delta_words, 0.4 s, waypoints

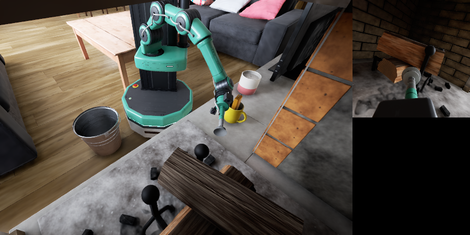R 156 426 354, -25 4 -97, -90 -38 21, 40. Camera 1024, 1 71 71, 100 -2 0

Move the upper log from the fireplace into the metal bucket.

R left 33 up 1 near 95 tipnear 3 cw 7 tipright 11
